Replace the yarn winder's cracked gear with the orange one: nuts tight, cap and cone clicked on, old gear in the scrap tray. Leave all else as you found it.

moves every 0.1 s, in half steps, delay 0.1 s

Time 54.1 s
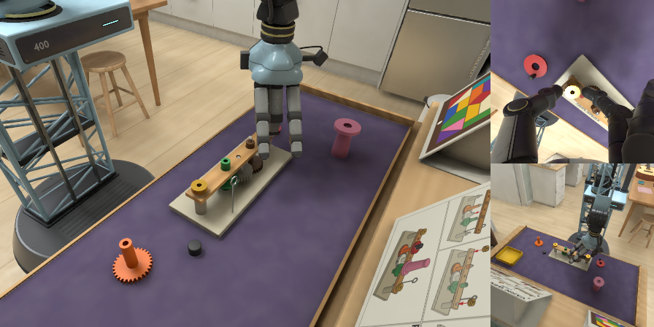C540 R516595397500600500502500400033t500471676i530625657m500527678r470622659e447443438

R500500500500604500500t500504500m500495500
R500500500500588500500m500495500
R500500500500550500500t500499500m500499499
R500500500500516500500t500502499i500499500m500494498r500498501
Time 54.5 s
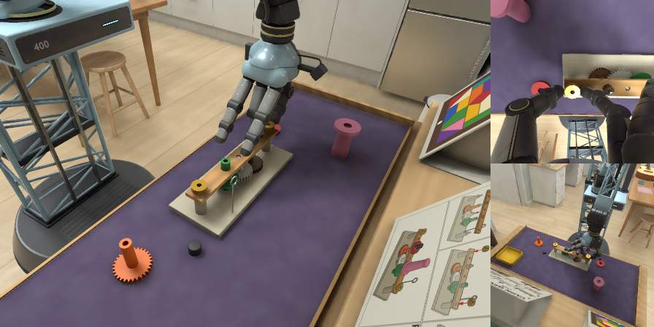C540 R516595397500600500432500427027t500474676i530624658m500524678r470624657e451444447

Rt500507498i500496503m500487495r500493506
Rt500510497i500492506m500482494r500492506
Ri500493506r500492506
R500498500500496500500t500510497i500495504m500483494r500492506
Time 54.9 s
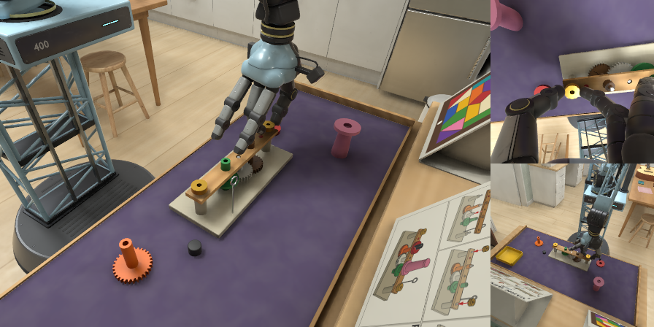C540 R516595397500600500430500428024t500475675i530615665m500523677r470619662e451444447

R500498502500466500500i500497502r500492505
R500498502500426500500r500492505
R500498500500402500500t500509497i500498501r500492505e477490451
R500498500500394500500i500497502r500493504
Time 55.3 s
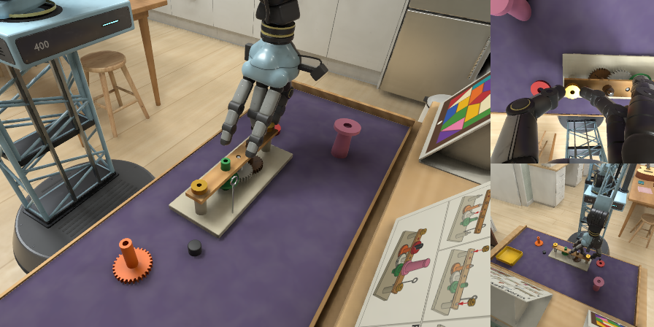C540 R516595397500600500450500413023t500476675i530609669m500523678r470609668e450444444

R500498500500394500500i500496502r500493504
R500498500500394500500i500496502r500493504
R500498500500396500500
R500498500500396500500i500496502r500494503
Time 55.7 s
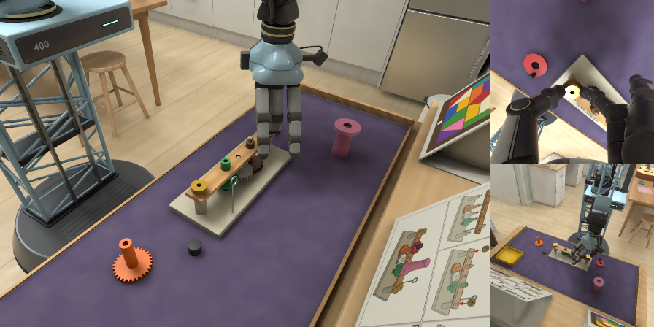C540 R516595397500600500532500405023t500476675i530604672m500522678r470600674e444442432

R500498500500396500500i500495503
R500498500500396500500
R500498500500396500500
R500500500500396500500
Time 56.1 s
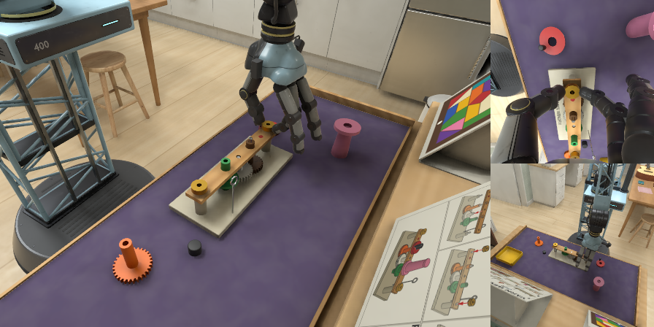C540 R516595397500600499583500445023t500475675i530600674m500522678r470595676e441442426

R500500500500394500500
R500498498500394500500
R500498498500396500500
R500500500500396500500
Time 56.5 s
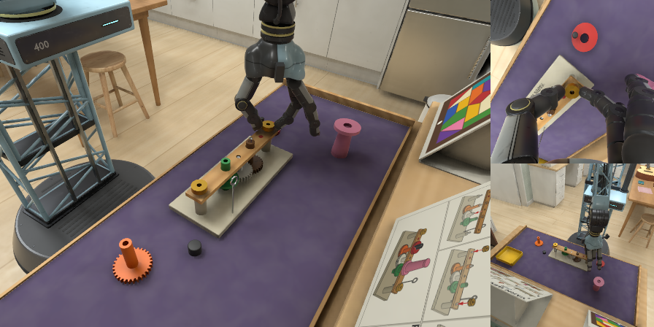C540 R516595397500600499596500526023t500475675i530599675m500522677r470595676e436443415

R500500500500396500500
R500500498500396500500
R500500498500396502500
R498500498500396502500t500507498m500487496
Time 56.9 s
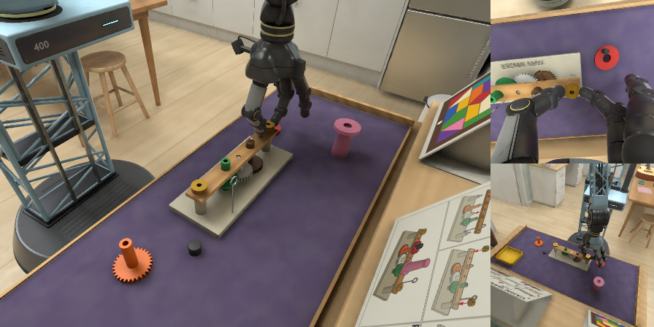C540 R516595397500600500561500580023t500475675i530599675m500522677r470595676e433445407

R500500498500394500500t500502499m500496499e478520445
R500500498500400500500t500499500m500501500
R500500500500464500500
R500500500500544500500t500499500
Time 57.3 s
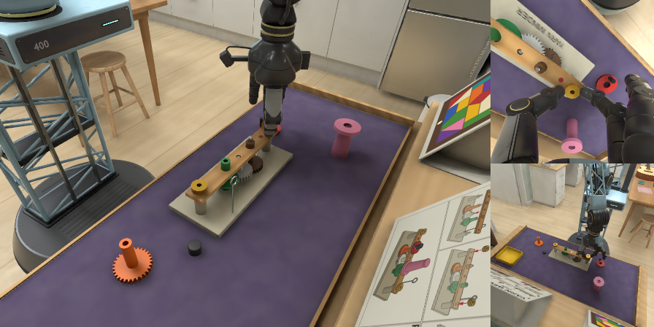C540 R516595397500600500491500600026t500475675i530599675m500524678r470595676e429449397

R500498502500592500500t500498500m500500499
R500500500500606500500t500498500
R500500500500606500500t500498500
R500498500500606500500t500499500
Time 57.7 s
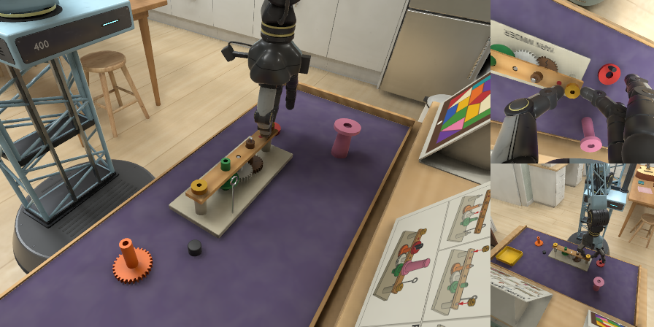C540 R516595397500600500546500589029t500473675i530599675m500525677r470595676e433446406

R500498502500606500500
R500500500500604500500i500511493m500501500r500513493
R500500502500604500500i500514491r500517491
R498500500500604500500t500499501i500515491m500502501r500520488
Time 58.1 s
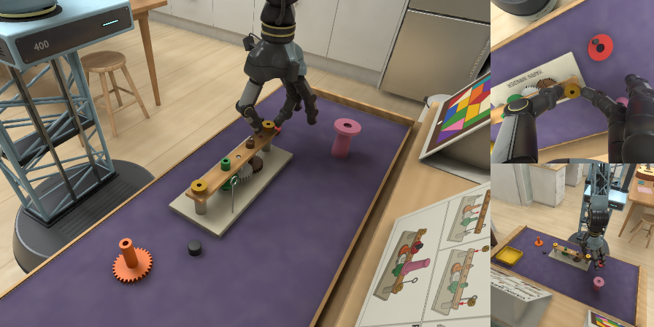C540 R516595397500600500594500533030t500472675i530604672m500525677r470601673e437443416

R498500500500604500500i500514490r500516489
R500500500500604500500i500511491r500512491
R500500500500604498500i500508493r500508494
R500500500500604498500
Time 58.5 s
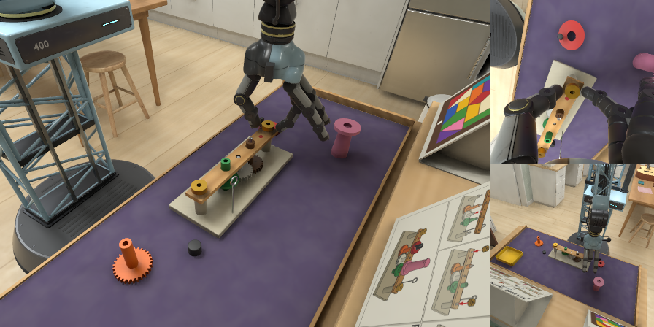C540 R516595397500600500591500459032t500471676i530621660m500527678r470621660e441442425

R500498502500604500500i500503498r500502498
R500498502502604500500
R500500500500604500500r500501499
R500500498500604500500r500504497
